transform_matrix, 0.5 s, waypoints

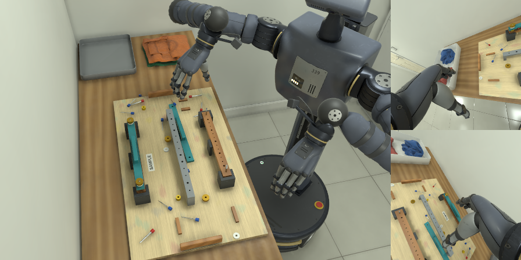R 469 -207 374, -1 0 -100, 100 0 -1, 96, tips 15 -12 123, 21 106 124, 4 106 125, -13 107 122, -28 104 102. L 492 194 309, -1 0 -100, -100 0 1, 96, tips 15 12 123, 21 -106 124, 4 -106 125, -13 -107 122, -28 -104 102. Base. Camera 1083 416 1143, -47 -47 -75, -72 70 1
right matrix: 0.000 1.000 -0.006 0.469 1.000 0.000 0.000 -0.207 0.000 -0.006 -1.000 0.374; gripper: 0.096; thumb: 0.015 -0.012 0.123; index: 0.021 0.106 0.124; middle: 0.004 0.106 0.125; ring: -0.013 0.107 0.122; little: -0.028 0.104 0.102
left matrix: 0.000 -1.000 -0.006 0.492 -1.000 0.000 -0.001 0.194 0.001 0.006 -1.000 0.309; gripper: 0.096; thumb: 0.015 0.012 0.123; index: 0.021 -0.106 0.124; middle: 0.004 -0.106 0.125; ring: -0.013 -0.107 0.122; little: -0.028 -0.104 0.102
base: 0.000 0.000 0.000

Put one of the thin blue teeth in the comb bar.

right matrix: 0.000 1.000 0.000 0.464 1.000 0.000 0.000 -0.208 0.000 0.000 -1.000 0.375
left matrix: 0.000 -1.000 0.000 0.488 -1.000 0.000 -0.001 0.192 0.001 0.000 -1.000 0.311
base: -0.001 0.000 -0.153
